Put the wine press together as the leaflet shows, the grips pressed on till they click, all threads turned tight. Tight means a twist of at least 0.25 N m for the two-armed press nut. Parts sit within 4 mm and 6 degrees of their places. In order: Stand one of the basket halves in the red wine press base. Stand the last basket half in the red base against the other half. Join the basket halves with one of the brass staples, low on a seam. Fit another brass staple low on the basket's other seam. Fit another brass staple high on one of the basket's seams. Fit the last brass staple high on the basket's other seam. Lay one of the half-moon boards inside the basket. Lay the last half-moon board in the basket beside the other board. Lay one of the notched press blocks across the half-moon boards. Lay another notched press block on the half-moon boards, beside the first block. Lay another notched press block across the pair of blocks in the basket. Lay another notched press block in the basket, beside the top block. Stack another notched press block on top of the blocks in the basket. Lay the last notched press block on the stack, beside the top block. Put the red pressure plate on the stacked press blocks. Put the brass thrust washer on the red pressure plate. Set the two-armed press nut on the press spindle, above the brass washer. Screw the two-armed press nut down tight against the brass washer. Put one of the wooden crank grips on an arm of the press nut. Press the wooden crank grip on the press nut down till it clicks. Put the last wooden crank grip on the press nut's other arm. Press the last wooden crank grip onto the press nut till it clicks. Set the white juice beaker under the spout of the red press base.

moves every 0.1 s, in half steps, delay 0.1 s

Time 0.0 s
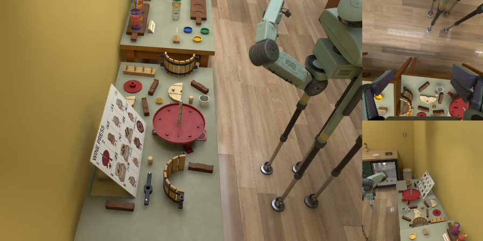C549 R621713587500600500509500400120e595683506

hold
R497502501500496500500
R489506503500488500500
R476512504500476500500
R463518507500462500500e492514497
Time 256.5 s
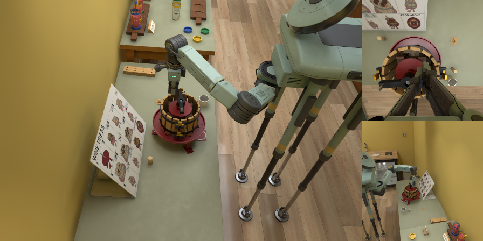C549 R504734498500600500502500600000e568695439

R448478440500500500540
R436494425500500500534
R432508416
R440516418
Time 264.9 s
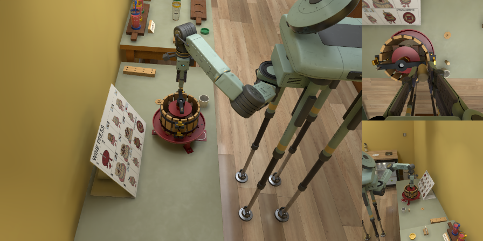C549 R513726505500600500502500600023e570690441

R500502500
R499504497
R499506497
R500506500
R500508500
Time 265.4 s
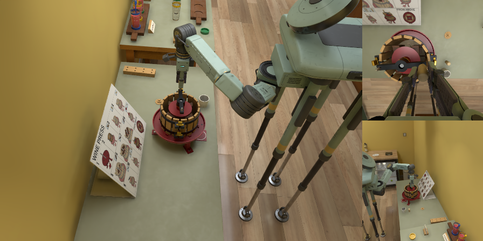C549 R512727505500600500502500600023e570690440

R500512500
R500516500
R500518500
R500516500
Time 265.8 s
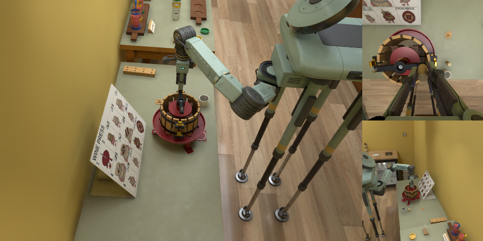C549 R512729505500600500502500600023e570691440

R500510500
hold
R500502500
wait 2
R500502500500500500510
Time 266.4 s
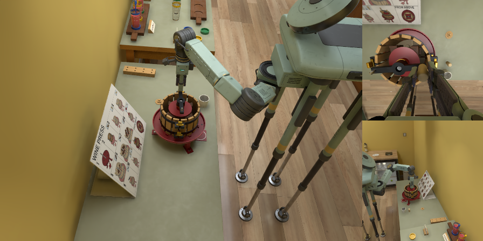C549 R512731505500600500502500600023e570692439

hold
hold
hold
hold
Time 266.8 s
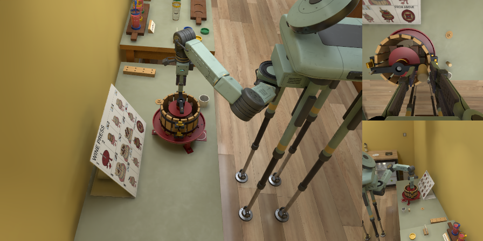C549 R512731505500600500502500600033e570692439

hold
R500494500
R500488500
R500478500
R500466500
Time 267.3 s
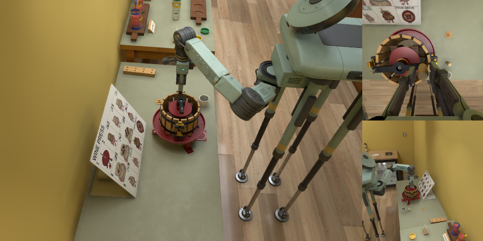C549 R512730505500600500502500600033e570692439

R502462501
R502470501
R500484500
hold
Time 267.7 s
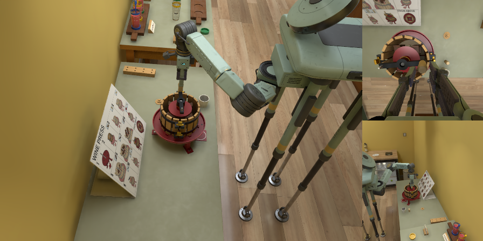C549 R513723505500600500502500600033e571689441

hold
R500500500500500500467
hold
hold
hold
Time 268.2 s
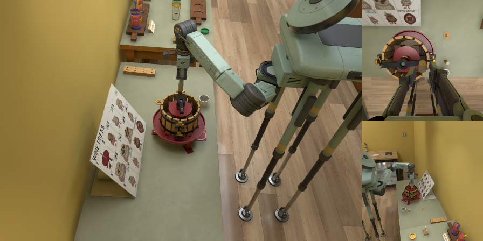C549 R513723505500600500502500600029e571688441

hold
hold
hold
hold
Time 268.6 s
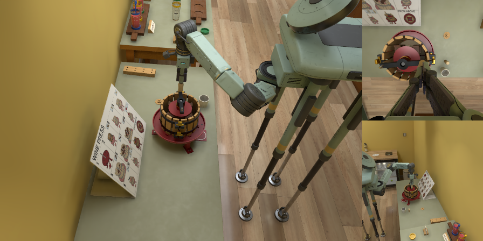C549 R513723505500600500502500600000e571688441

hold
R500506500
R500512500
R501514498
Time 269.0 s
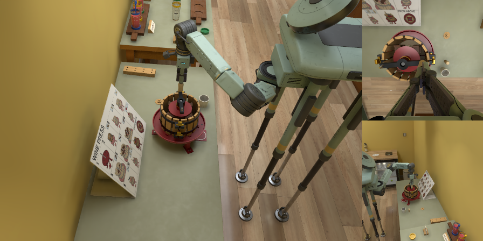C549 R513723505500600500502500600000e571689441

R501514498
R500518500
R500522500
R498526499
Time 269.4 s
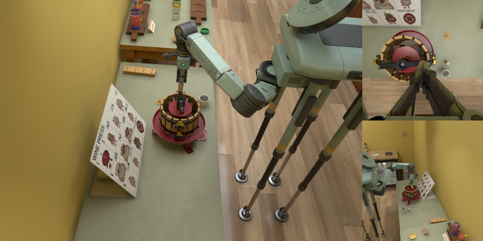C549 R513724505499600500502500600000e571689441

R500526500
hold
hold
R500516500
R500500500
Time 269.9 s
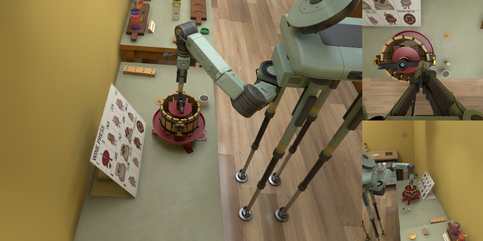C549 R513724505499600500502500600000e571689440

R500476500
R498456503500504500500
R487472529500524500500
R472508556500546500500
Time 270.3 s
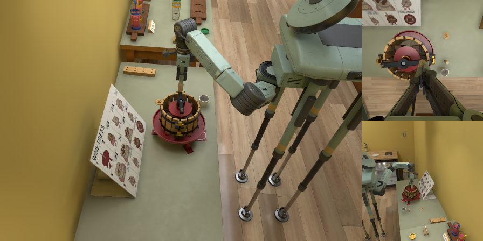C549 R512719505500600500503500600000e570687442

R465544563498558499500
R469560558499560502500
R479550541499544502500
R489532526500528500500
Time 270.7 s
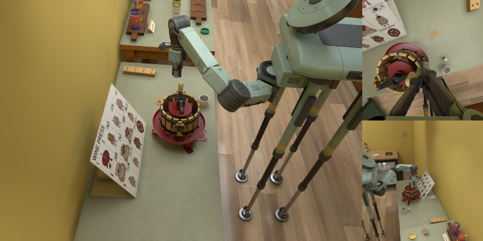C549 R506726518500600499541500591000e558692449

R494516513502514501500
hold
R500500500
hold
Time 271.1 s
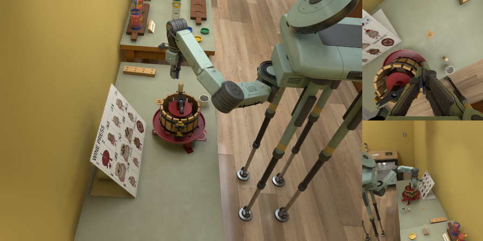C549 R504731521500600500553500585000e554695450

B499500500
B492500500
B480500501
B466500502
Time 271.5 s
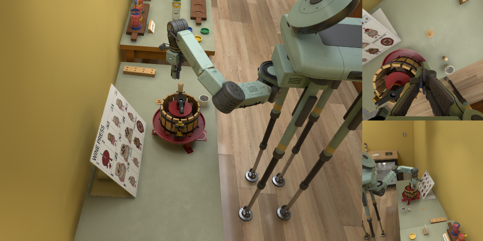C549 R506731521500600500552500585000e555695450

B453500503
B444500503
B440501503
B440501503
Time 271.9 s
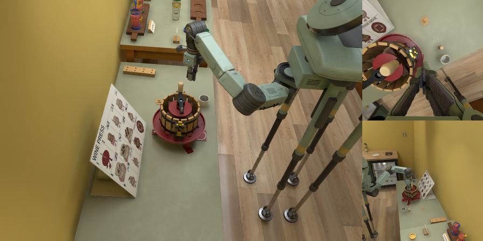C549 R527731519500600500552500586000e574695449

B444500503
B450500503
B461500503
B474500502
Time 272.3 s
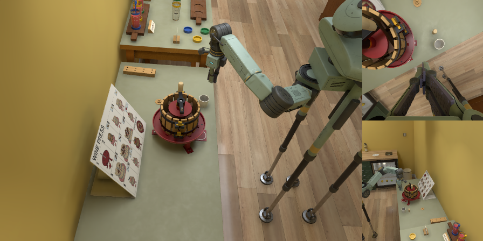C549 R551730517499600500551501586000e599695447

B489500501
hold
hold
hold
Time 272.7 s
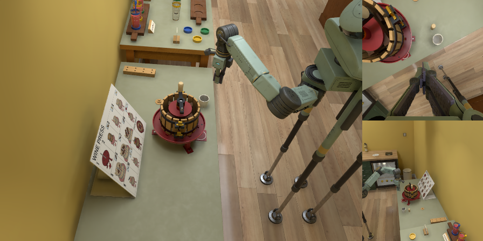C549 R555731516500600500551500586000e606695446

hold
hold
hold
R496508507
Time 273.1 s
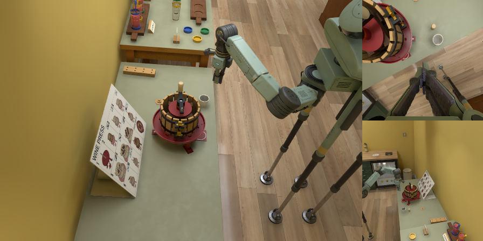C549 R555731516500600500551500586000e606695446

R489520514500500500540
R479540527500500500540
R470556538500500500540
R461570548500502500540
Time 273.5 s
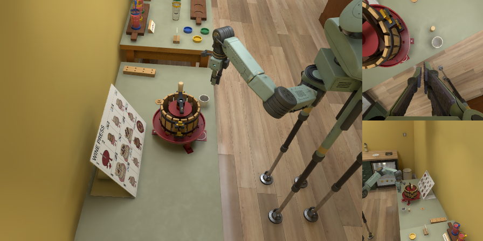C549 R552736520500600500551500586009e603697448

R455580554500502500534
R454582556
R454584559
R455584557
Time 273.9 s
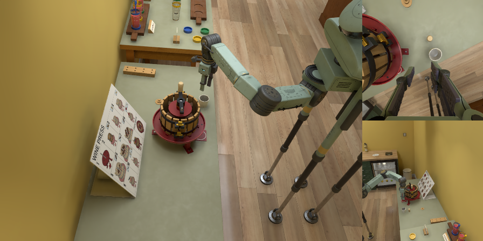C549 R542754532501600499551500586044e593703457

R455580554
R457574551
R464564546
R476544532
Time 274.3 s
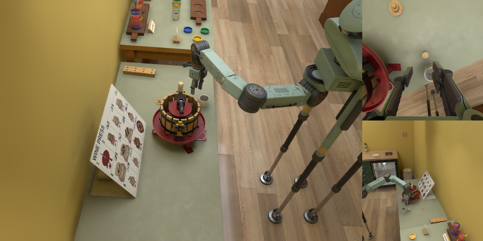C549 R533770544501600499551500586047e584712468

R484526518
R493510507
R499504502
hold
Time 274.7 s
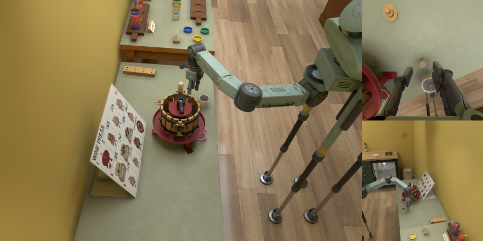C549 R530775547500600499551500586047e581715473

hold
hold
R500512500
R500526500502502501500
R500542500
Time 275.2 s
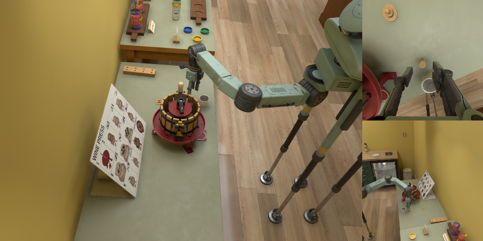C549 R530776547500600500551500586047e581716473

R499550502
R500550500
R500544500
R500532500
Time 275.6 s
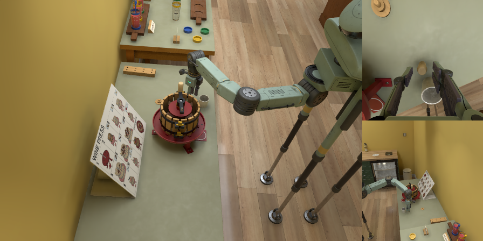C549 R530786547500600500552500585047e581720472

R500522500
R500510500
R500504500
hold
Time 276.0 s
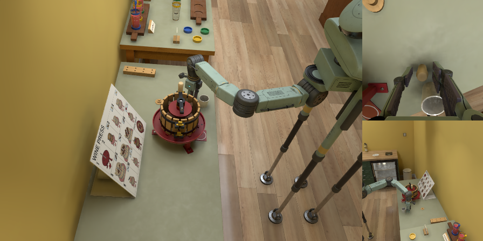C549 R530792547500600500552500585047e580723472

R500500500500500500460
R500500500500500500460
R500500500500500500460
R500500500500500500461
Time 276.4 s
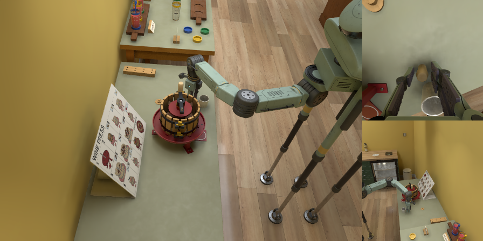C549 R530792547500600500552500585036e580723472

hold
hold
hold
hold
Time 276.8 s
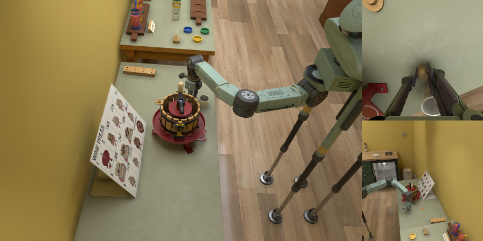C549 R530792547500600500552500585023e580723472

hold
hold
R500486500
R501468498
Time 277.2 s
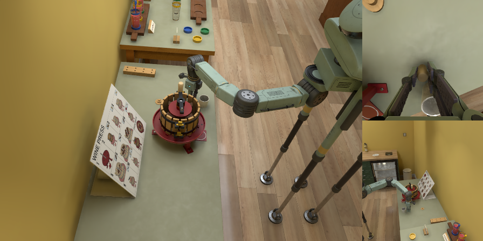C549 R530792547500600500552500585023e580723472

R501444494
R501426484
R503410464
R506402449e523462467
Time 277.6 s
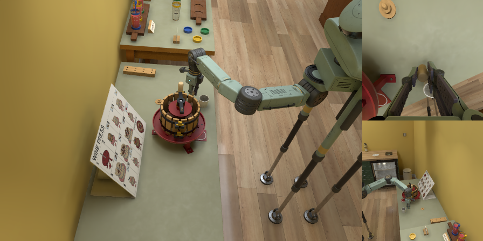C549 R530778545499600500552500585023e582717471

R508398441e528460463
R507398439
R506400440
R506398440
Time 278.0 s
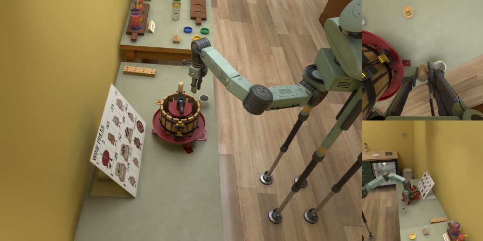C549 R532756532499600501552500585023e588708463

R506396438
R506398438
R502404436
R498416435
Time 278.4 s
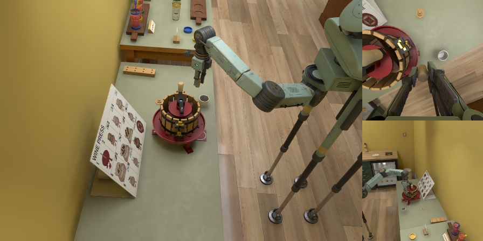C549 R533734519499600501552500585023e595698457

R487428426
R477448420
R463468411
R452482402
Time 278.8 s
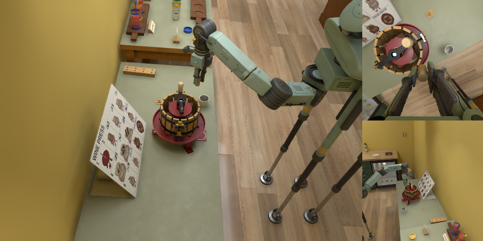C549 R530720502500600501552499585023e600692455

R446494401
R442502400
R448508409
R456512423
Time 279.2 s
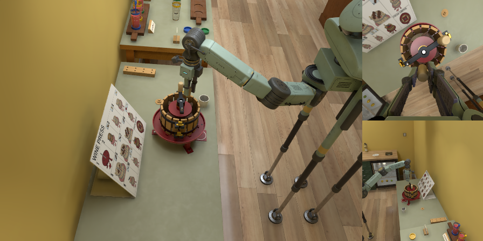C549 R518719481500600501552499585023e598693457

R472524454
R488532485
R498532499
R501522503
